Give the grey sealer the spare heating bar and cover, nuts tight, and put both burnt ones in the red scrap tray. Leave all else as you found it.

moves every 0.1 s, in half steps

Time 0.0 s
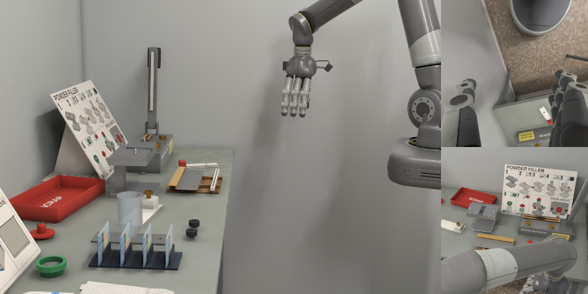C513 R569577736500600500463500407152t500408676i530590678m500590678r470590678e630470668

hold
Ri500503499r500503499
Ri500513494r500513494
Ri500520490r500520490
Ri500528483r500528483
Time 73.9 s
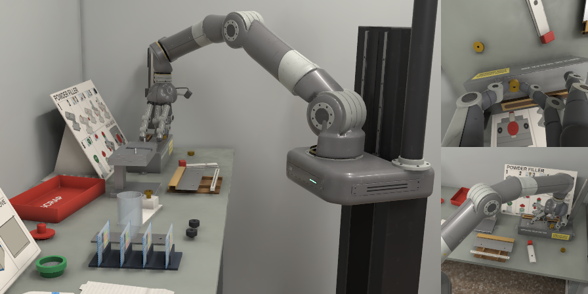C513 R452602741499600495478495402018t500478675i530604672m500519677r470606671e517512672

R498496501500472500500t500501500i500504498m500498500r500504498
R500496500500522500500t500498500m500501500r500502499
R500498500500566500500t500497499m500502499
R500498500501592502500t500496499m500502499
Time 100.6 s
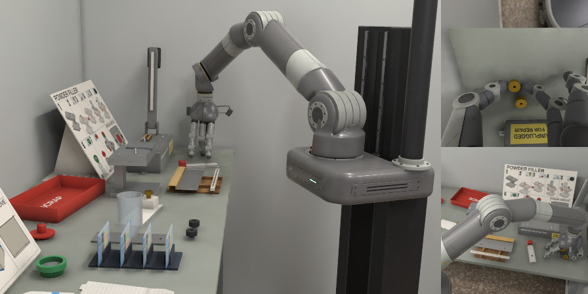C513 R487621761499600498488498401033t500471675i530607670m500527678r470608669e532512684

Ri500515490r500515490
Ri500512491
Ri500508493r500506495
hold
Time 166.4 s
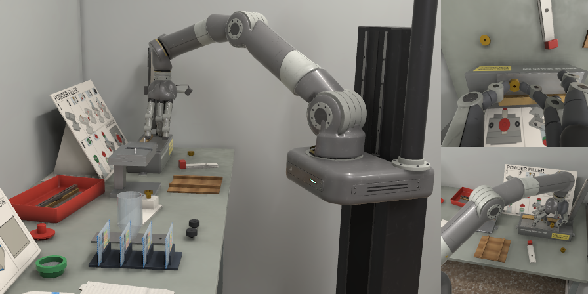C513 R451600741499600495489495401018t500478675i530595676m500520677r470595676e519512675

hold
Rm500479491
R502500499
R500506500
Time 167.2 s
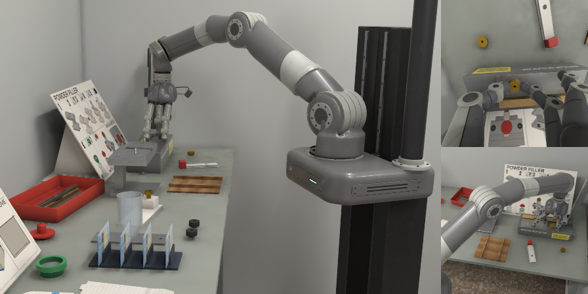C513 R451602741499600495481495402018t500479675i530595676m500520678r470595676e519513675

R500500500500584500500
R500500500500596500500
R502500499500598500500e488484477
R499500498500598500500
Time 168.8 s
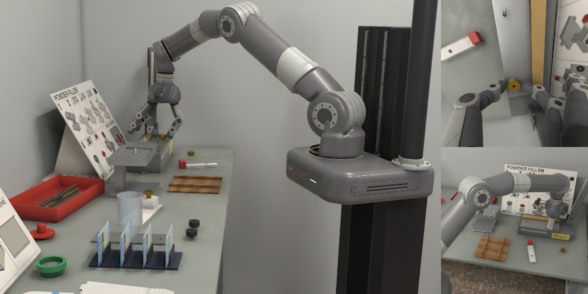C513 R452602741495600501403495522031t500472676i530608670m500526678r470609669e514507664

R500500500500462500500i500513490m500501500r500514490
R500500500500422500500i500512490r500508493
R501500502500406500500i500509493r500505496
R501500502500402500500
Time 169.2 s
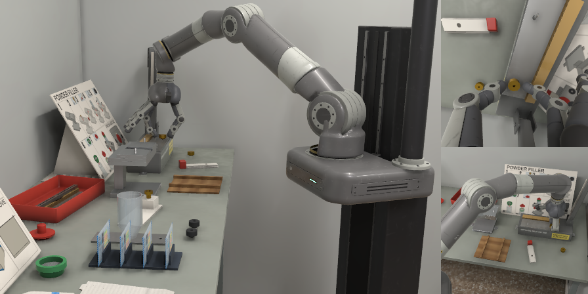C513 R451602741495600499404495473032t500471676i530622659m500527678r470623658e516508668

R500500500500402500500i500502498
R500500500500402500500
R500500500500402500500t500505500m500495500
R500502500500402500500i500503497
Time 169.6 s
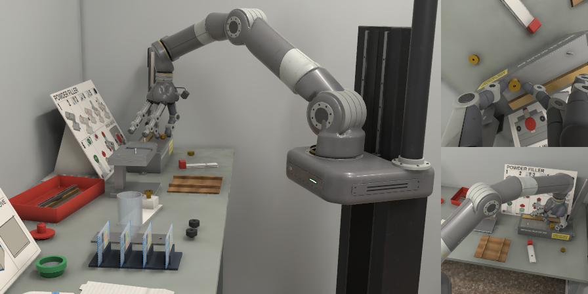C513 R452602741497600495449495414031t500472676i530620661m500526678r470624657e519510673

R498502501500414500500m500495500
Rt500504499i500504496m500494498
R500502500500508500500t500513496i500501499m500481493r500497503
R502502499500554500500t500516494i500497503m500476490r500492506
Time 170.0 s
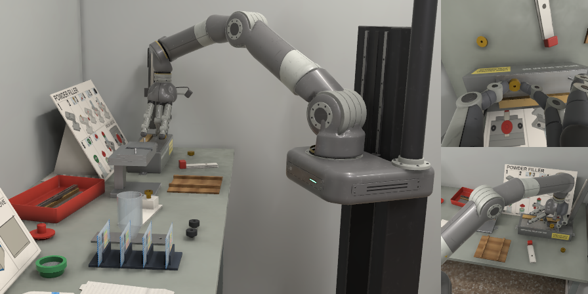C513 R451602741499600495483495402021t500477675i530619662m500521677r470624657e519512675

R502500499500586500500i500494504r500491508
R502500499500598500500t500513495i500494505m500479492r500490507
R502498499500598500500t500511496i500493505m500482493r500494504
R501498497500598500500i500492505m500483494r500494504
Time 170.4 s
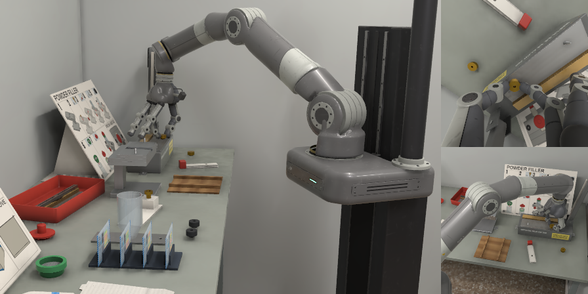C513 R452602741496600497422495438018t500478675i530612667m500520677r470611668e518509671

R501500497500598500500t500510497r500492505
R499500498500598500500i500495503m500484494
R499498498500598500500t500509497i500494503r500495503
R499498498500580500500t500506498i500497502m500491497r500499500
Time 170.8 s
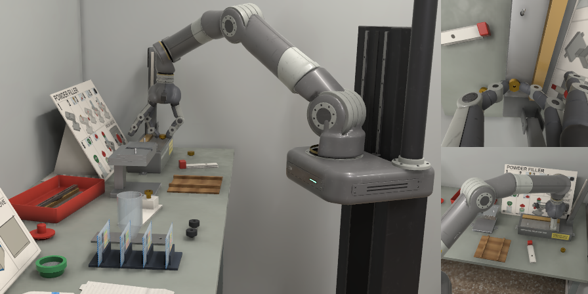C513 R452602741495600501401495509019t500478675i530604672m500520677r470604673e515507666

R499498498500534500500t500501500i500501499m500499500r500502499
R499496498500482500500t500499500i500504498m500501500r500504498
R500496500500438500500t500498500m500503500
R500498500500412500500t500497499m500503499
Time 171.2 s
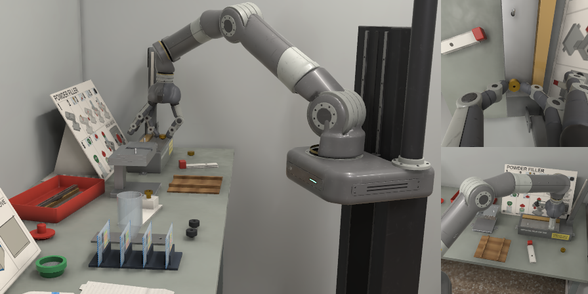C513 R452602741495600501401495511022t500476676i530605671m500521678r470606671e515507666

R501500502500402500500m500503500
R501500502500400500500t500498499
R498500501500402500500t500498500i500504497m500502500r500504497
R500500500500402500500t500500501i500518486m500500501r500518486
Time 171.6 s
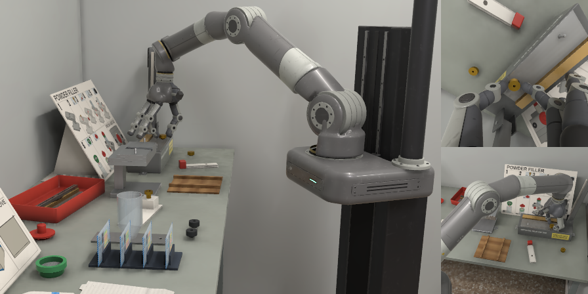C513 R451602741496600497426495433028t500473675i530607671m500524677r470608670e518509671

R501502502500402500500t500503501m500497501
R500502500500402500500r500512490
R500502500500428500500t500500501i500505496m500499500
R500502500500476500500t500507498i500499501m500489496r500499500
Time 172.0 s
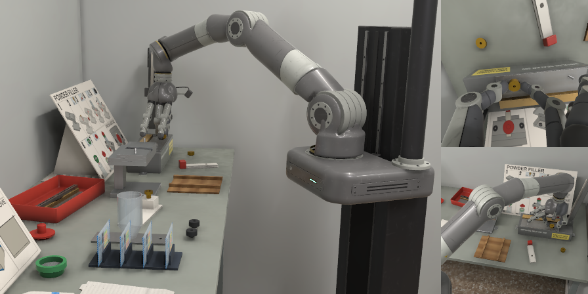C513 R452602741499600495484495401024t500475676i530624657m500522678r470624658e520512675

R500502500500528500500t500502500i500501500m500498500r500501499
R500500500500570500500t500506498i500498502m500490497r500498502
R500498500500592500500t500510497i500494505m500484494r500494505e489488479
R502500499500598500500i500491508m500483493
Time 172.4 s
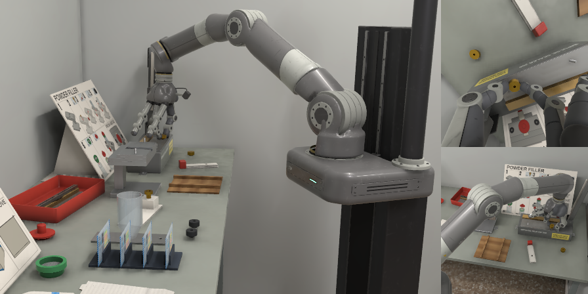C513 R451602741497600496444495417019t500477675i530622659m500520678r470622659e518511672

R500498500500598500500t500508497i500492507m500486495r500492506
R502498499500600500500t500507498i500492506m500488496r500492506
R500498500500598500500t500506498i500492505m500490497r500492506
R499498498500598500500t500505498m500491497r500492505
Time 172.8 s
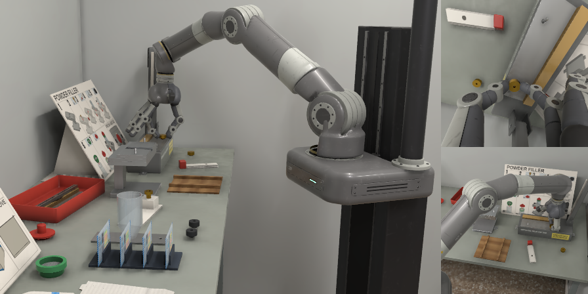C513 R452602741495600499402495479019t500477675i530609670m500520678r470612667e516508668

R499498498500596500500t500504499i500501500m500492498r500493504
R499498498500562500500t500502499m500497499r500499500
R500496500500514500500t500501500m500501500r500505497
R500496500501464502500t500499500i500502499m500502500
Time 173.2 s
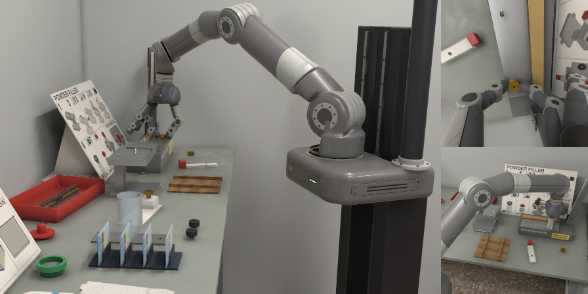C513 R452602741495600501403495524021t500476676i530608670m500521678r470608669e513508664

R500496500501424502500t500498500i500499501m500503500
R500498500500404500500t500496500m500504500
R501502502500400500500i500501500m500504500
R500502500500402500500i500501499
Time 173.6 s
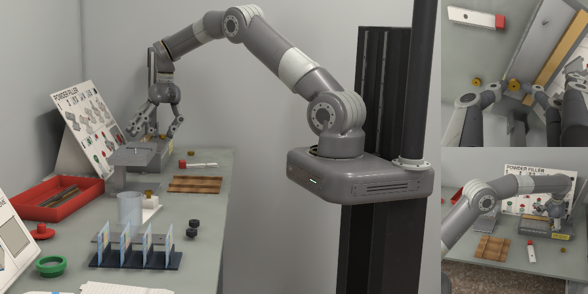C513 R451602741495600498409494458029t500473676i530609670m500524678r470612667e517508669

R500498500500402500500i500507495m500502500r500505496
R500500500500402500500t500505500i500516487m500495500r500513490
R501502502500402500500t500506498i500515488m500492498r500510492
R500502500500408500500t500503500i500511491m500498500r500507494
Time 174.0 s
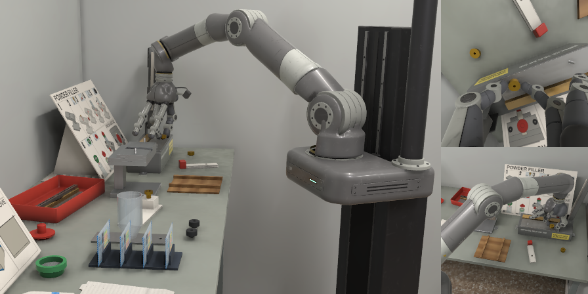C513 R452602741498600495463494407024t500475676i530618663m500522678r470622659e519511674

R499502498500448500500t500507498i500505495m500490497r500501499
R500502500500498500500t500514495i500499500m500478491r500494505
R500502500500546500500t500519492i500494505m500471487r500492506
R500500500500582500500t500516494i500494505m500476490r500492506
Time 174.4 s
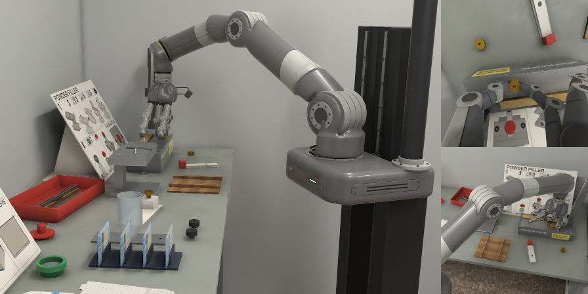C513 R451602741498600495470494405018t500478675i530616665m500519677r470618662e519512674

R502500499500596500500t500515495i500495504m500477491r500492506
R502500499500598500500t500514495i500495503m500478491r500492505
R500500500500598500500t500513495i500496503m500479492r500492505
R499500498500598500500t500512496i500497502m500481493r500492505
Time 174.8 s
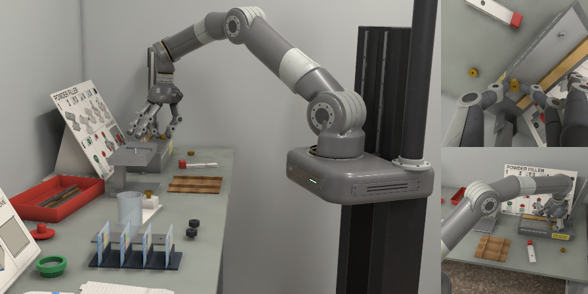C513 R452602741495600497413494451018t500478675i530610669m500519677r470609669e517509670

R499500498500598500500t500511496i500495503m500482493r500492505
R499500498500598500500i500498501m500483494r500492505
R499500498500586500500t500507498m500488496r500496502
R499498498t500502499i500503499m500496499r500502499
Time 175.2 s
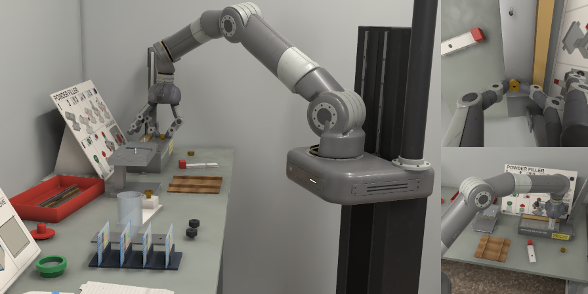C513 R452602741495600501402494521019t500478675i530607671m500520677r470600674e514507665

R500496500500504500500t500499500m500501500r500505497
R500498500500492500500t500498500m500502500r500505497
Rt500497500m500503500
Rm500503500
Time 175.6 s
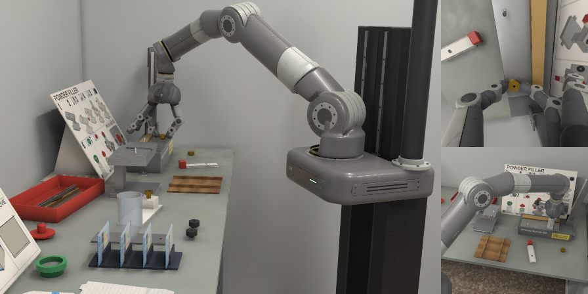C513 R452602741495600501403494522024t500475675i530608671m500522677r470605671e514507665

Rt500498500
R500500500500490500500t500498500i500506496m500503500r500506496
R500500500500454500500t500498500r500512492
R500500500499418498500t500498500i500512491m500502500r500515490
